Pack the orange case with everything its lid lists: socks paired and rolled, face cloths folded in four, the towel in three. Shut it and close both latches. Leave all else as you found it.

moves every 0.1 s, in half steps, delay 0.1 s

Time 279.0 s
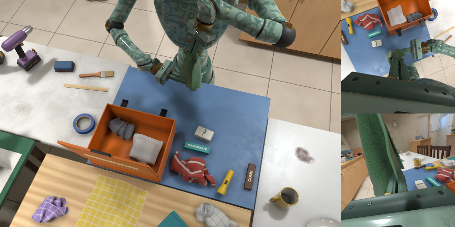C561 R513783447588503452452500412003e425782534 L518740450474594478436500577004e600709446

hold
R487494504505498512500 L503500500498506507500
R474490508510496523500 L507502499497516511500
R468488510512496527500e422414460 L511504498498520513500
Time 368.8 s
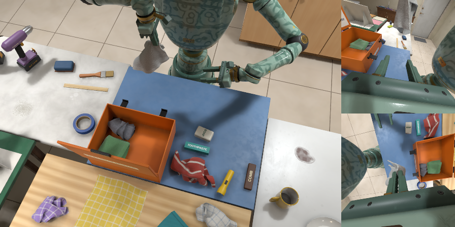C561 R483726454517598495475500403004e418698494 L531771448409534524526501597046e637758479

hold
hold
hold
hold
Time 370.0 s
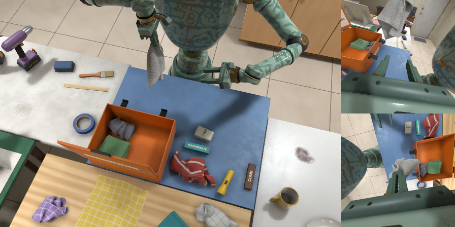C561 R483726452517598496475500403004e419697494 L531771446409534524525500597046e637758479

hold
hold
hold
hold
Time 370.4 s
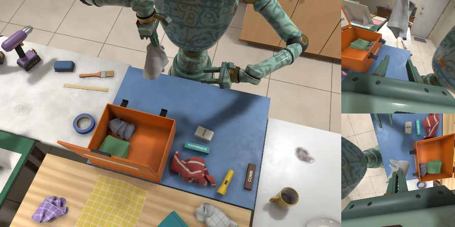C561 R483726453517598496475500403004e419697494 L531771446409534524525500597046e637758479

hold
hold
hold
hold
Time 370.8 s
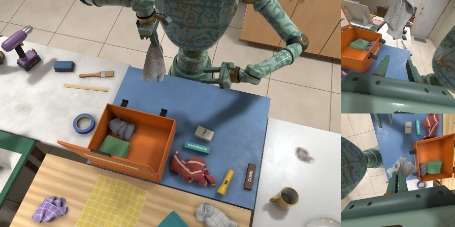C561 R483726453517598496475500403004e419697494 L531771446409534524525500597046e637758479

hold
hold
hold
hold
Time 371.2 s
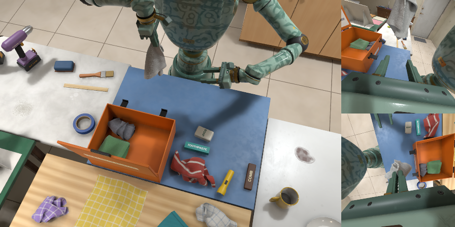C561 R483726453517598496475500403004e419697494 L531771446409534524525500597046e637758479

hold
hold
hold
hold
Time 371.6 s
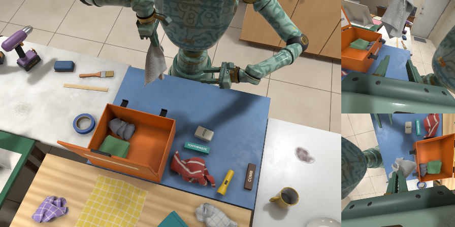C561 R483726453517598496475500403004e419697494 L531771446409534524525500597046e637758479

hold
hold
hold
hold
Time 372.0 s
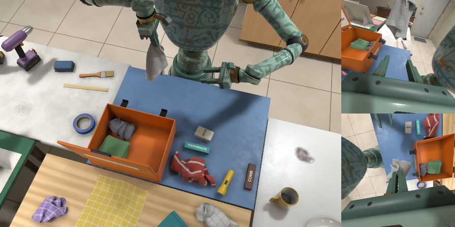C561 R483726453517598496475500403004e419697494 L531771446409534524525500597046e637758479

hold
hold
hold
hold
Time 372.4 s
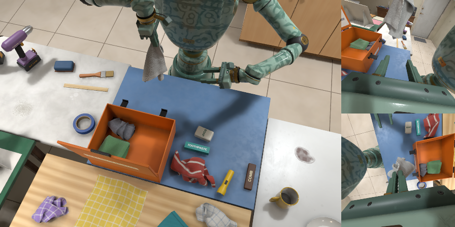C561 R483726453517598496475500403004e419697494 L531771446409534524525500597046e637758479

hold
hold
hold
hold
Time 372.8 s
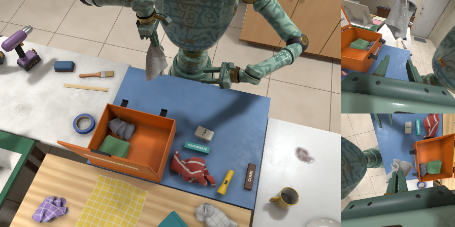C561 R483726453517598496475500403004e419697494 L531771446409534524525500597046e637758479

hold
hold
hold
hold
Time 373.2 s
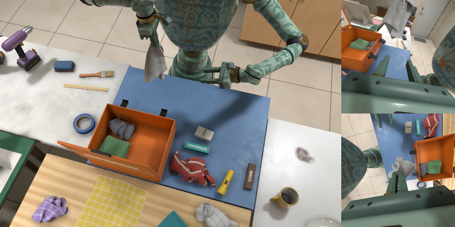C561 R483726453517598496475500403004e419697494 L531771446409534524525500597046e637758479

hold
hold
hold
hold
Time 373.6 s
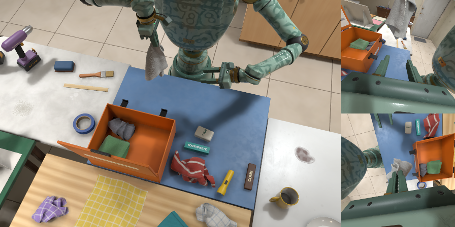C561 R483726453517598496475500403004e419697494 L531771446409534524525500597046e637758479

hold
hold
hold
hold
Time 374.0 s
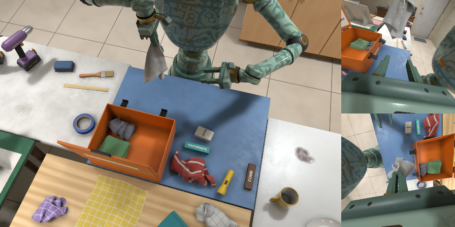C561 R483726453517598496475500403004e419697494 L531771446409534524525500597046e637758479

hold
hold
hold
hold
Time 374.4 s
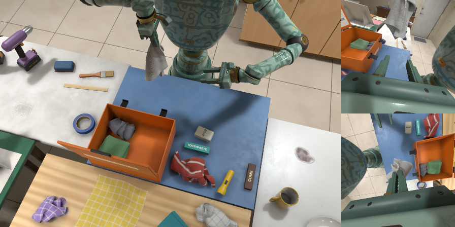C561 R483726453517598496475500403004e419697494 L531771446409534524525500597046e637758479

hold
hold
hold
hold
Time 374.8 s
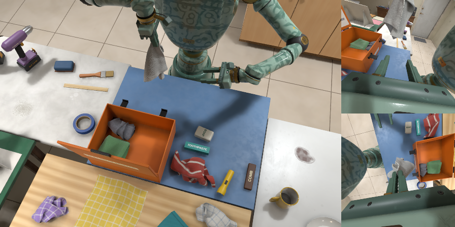C561 R483726453517598496475500403004e419697494 L531771446409534524525500597046e637758479

hold
hold
hold
hold
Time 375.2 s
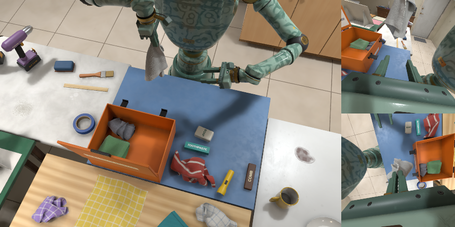C561 R483726453517598496475500403004e419697494 L531771446409534524525500597046e637758479

hold
hold
hold
L483494508500488506497
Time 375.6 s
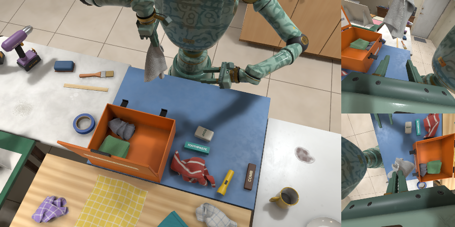C561 R483726453517598496475500403004e419697494 L531771446409534524525500597046e637758479

L466490513498478510500
L460486516498474513500
L460486516498472513500
L463486516498472513500
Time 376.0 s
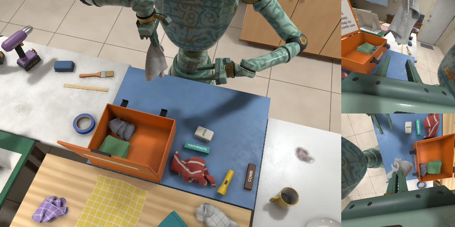C561 R483726453517598496475500403004e419697494 L524769449404528508509502600043e638760482

L464486514498474513497
L463488516499474514500
L461486517499474514500
L463484518498474513500
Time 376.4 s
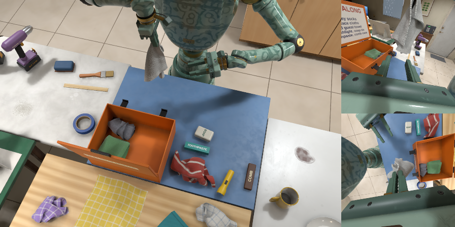C561 R483726452517598496475500403004e419697494 L515767452402518488489503599040e636764484

L464486514498474513500
L466488513498472513500
L466488513498470513496
L467488512497470511500
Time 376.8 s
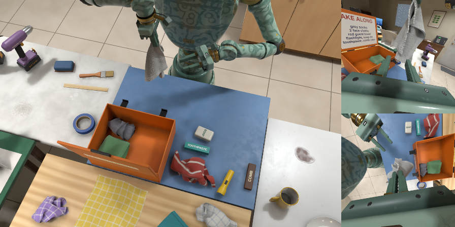C561 R483726452517598496475500403004e419697494 L507763455405508469469502595040e623783498

L470490512498474510500
L483492508500484506500
L494496503
hold
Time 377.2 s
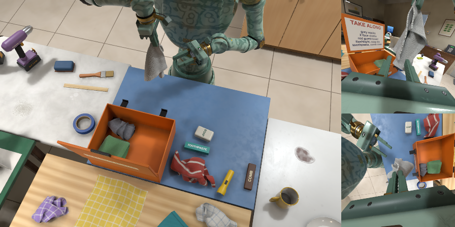C561 R483726453517598496475500403004e419697494 L502761457411502454454500589036e605794517

hold
hold
hold
hold
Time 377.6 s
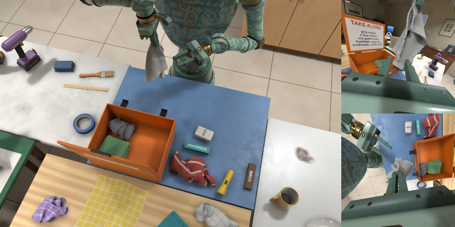C561 R483726453517598496475500403004e419697494 L502761457411502454454500589036e604794517

hold
hold
hold
hold
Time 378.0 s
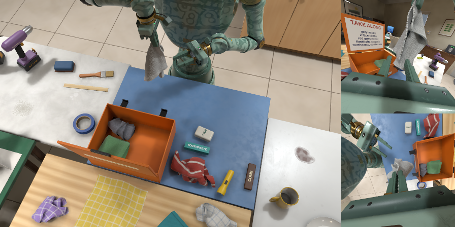C561 R483726453517598496475500403004e419697494 L502761457411502454454500589036e604794517

hold
hold
hold
hold
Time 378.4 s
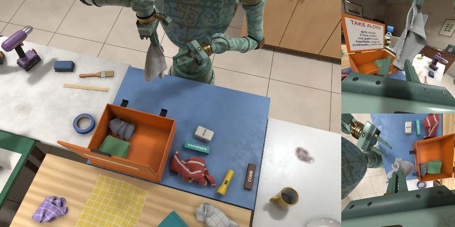C561 R483726453517598496475500403004e419697494 L502761457411502454454500589036e604794517

hold
hold
hold
hold
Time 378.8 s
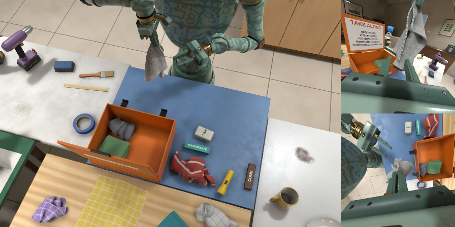C561 R483726453517598496475500403004e419697494 L502761457411502454454500589036e604794517

hold
hold
hold
hold
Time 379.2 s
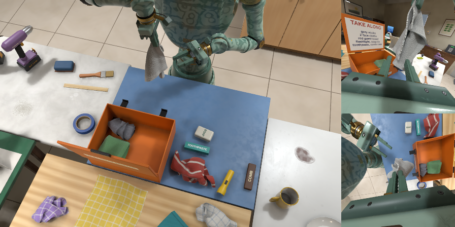C561 R483726453517598496475500403004e419697494 L502761457411502454454500589036e604794517

hold
hold
hold
hold
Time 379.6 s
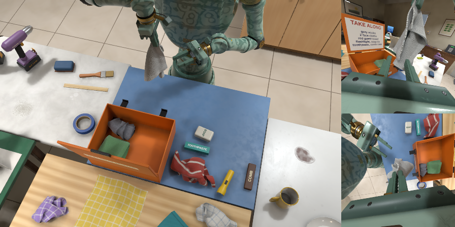C561 R483726453517598496475500403004e419697494 L502761457411502454454500589036e604794517

hold
L473500492500500500491
L447502484
L444500481
L455500481
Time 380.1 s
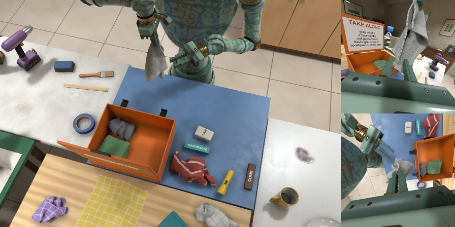C561 R483726453517599496475500403004e419697494 L496762455411502454454500589027e598796515

L461500482
L465500483
L479500489
hold
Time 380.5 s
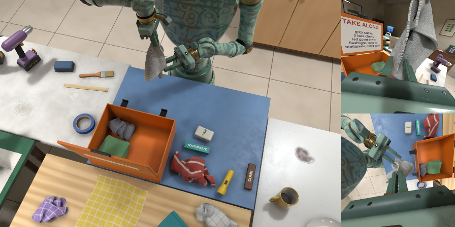C561 R483726453517598496475500403004e419697494 L486762451411502454454500589027e588796510

hold
L501498501500500500473
hold
hold
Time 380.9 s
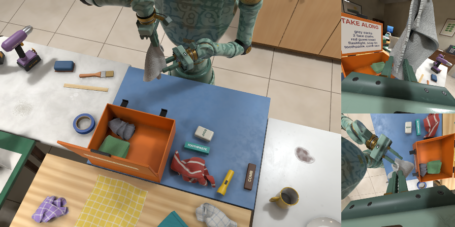C561 R483726453517598496475500403004e419697494 L486762451411502454454500589018e587796510

hold
hold
hold
hold
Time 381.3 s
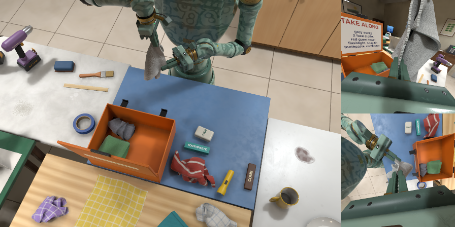C561 R483726453517598496475500403004e419697494 L485762451411502454454500589003e587796510

hold
hold
hold
hold
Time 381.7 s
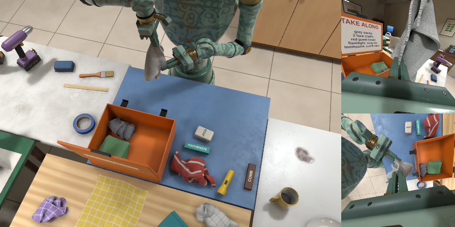C561 R483726453517598496475500403004e419697494 L485762451411502454454500589003e587796510

hold
hold
hold
hold
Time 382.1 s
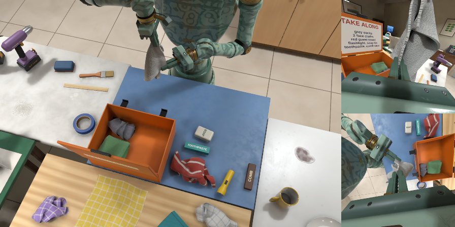C561 R483726453517598496475500403004e419697494 L485762451411502454454500589003e587796510

hold
hold
hold
hold
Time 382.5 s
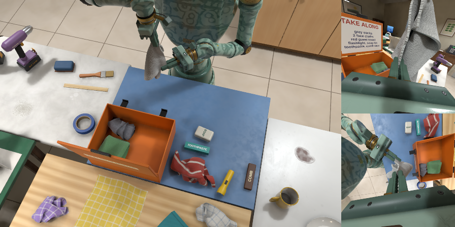C561 R483726453517598496475500403004e419697494 L485762451411502454454500589003e587796510

hold
hold
hold
hold
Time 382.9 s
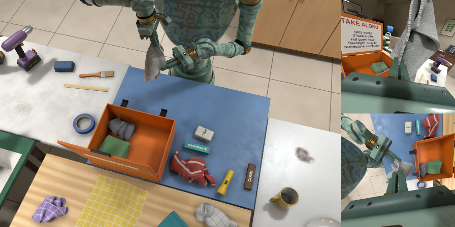C561 R483726453517598496475500403004e419697494 L485762451411502454454500589003e587796510

hold
hold
hold
hold
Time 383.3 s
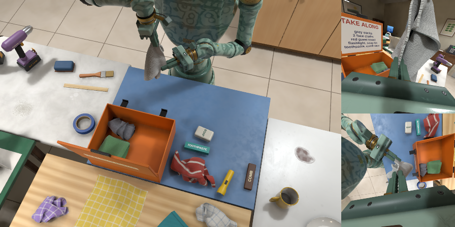C561 R483726453517598496475500403004e419697494 L485762451411502454454500589003e587796510

hold
hold
hold
hold
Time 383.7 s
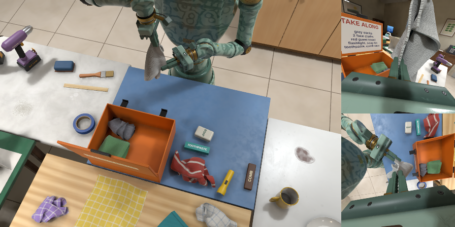C561 R483726453517598496475500403004e419697494 L485762451411502454454500589003e587796510

hold
hold
R496502504496500490500 L507498499505506490500
R490506507495500480500 L516494499508514479500
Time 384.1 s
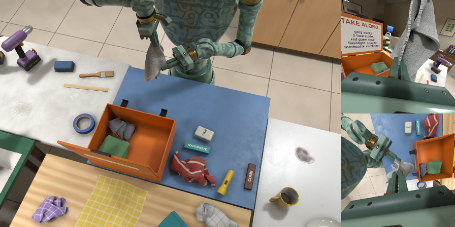C561 R483726453517598496475500403004e419697494 L485762451411502454454500589003e587796510

R486506508495502477500 L516494499508516476500
R487506509494502476500 L516494499508516476500
R488506511494500476500 L517492501509518475500
R490506510495500477500 L518490502509518475500
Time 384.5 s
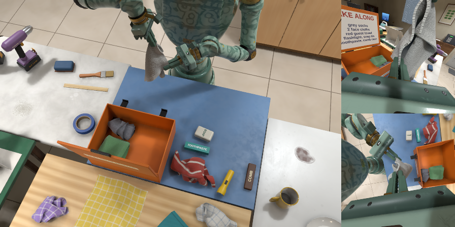C561 R481728454533594491474500403004e410706499 L489761450409520465464501593003e592793496

R488508508495500477500 L518492499509516475500
R488508508495500477500 L518494499508516476500
R490510507492502477500 L517494501507518475500
R494514505492502477500 L517492501504518475500
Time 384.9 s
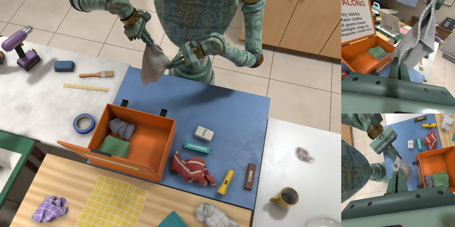C561 R478730456549586488475501403004e404716506 L493759450410539478476500597003e596784479

R496516504495500477500 L518492502504516475500
R497516503495500477500 L520492501504516475500e505448446
R496516504494500476500 L518492499502518473500
R496516504494500476500 L518492499502518473500
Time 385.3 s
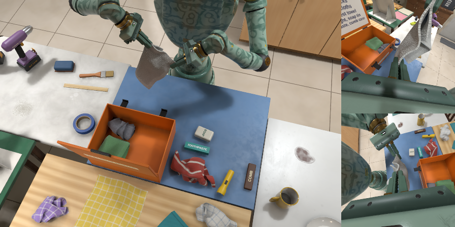C561 R477733457563576483474500403004e399726513 L497758450418556490489501599003e598772465

R496516504494500476500 L520492501504516475500
R497514506492500477500 L520492501502516476500
R501518504494502479500 L521492499498516474500
R507522502495502477500 L520492501498516474500
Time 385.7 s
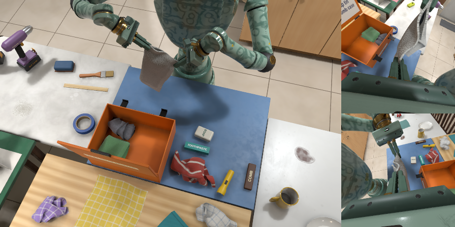C561 R476737457576562480474500403004e397735522 L502756450430571501501500600003e598759455

R510524499494500476500 L520490501498516474500
R510524499494500476500 L520490498495516474500
R508522500495500477500 L521492497495514474500
R508522500494500479500 L521492499497514473500
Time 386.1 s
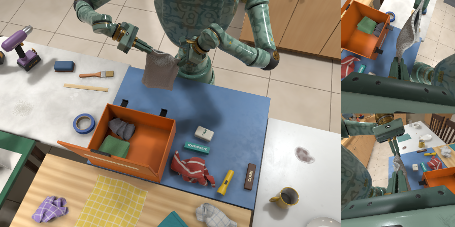C561 R477742457586546477474500403004e397744528 L506754449446584506513501599003e597746449

R508524500492502477500 L521490499498516474500
R508524500494502476500 L520490498497516476500e482454487
R514526501495500480500 L517490501493510471500
R518530499495500483500 L513488502491502467500
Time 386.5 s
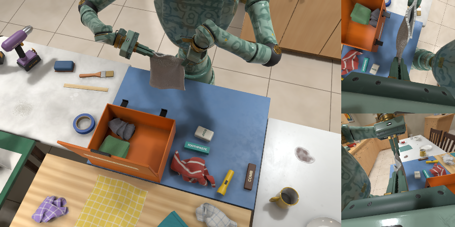C561 R479747457592529475474500403004e399754534 L511753449464593509525500597003e595735445

R518534499495500483500 L511488500491500467500
R516534499496500481500 L513486499491500467500
R516532499495502483500 L514486501491500467500
R518532499496502484500 L511486500491500467500
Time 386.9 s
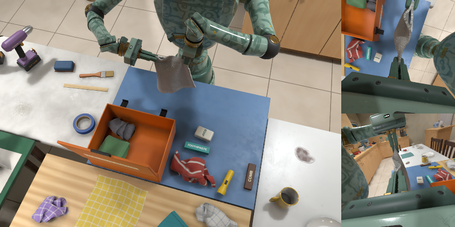C561 R483755457596515475475500403004e405763536 L514750449489599503525500597003e588719443

R523528498498500489500 L510486502491502467500
R527526497 L507486502491502467500
R528526495 L504486502491500467500
R528526495 L504484502491500467500
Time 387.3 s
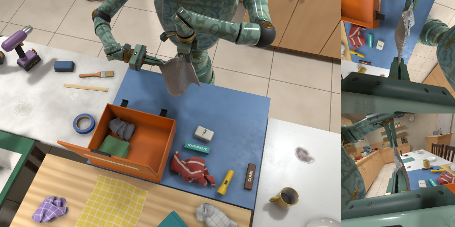C561 R488761456596506475474500403004e411771537 L516747449514599496526500597003e579704444

R528524495 L506484503491500467500e447428531
R527522497500500503526 L506486503491500470500e449428536
R516514499 L501490501494500481500
R506504500
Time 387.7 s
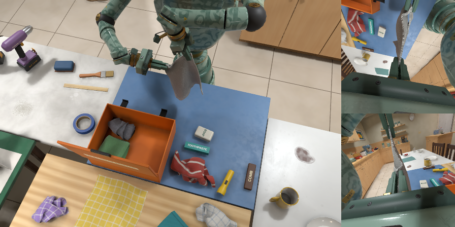C561 R494767455596507475475500403019e415775536 L517744449538592490525500597003e568688451

hold
R497502500500500500505 L503500500
R476518506
R453534514500500500505
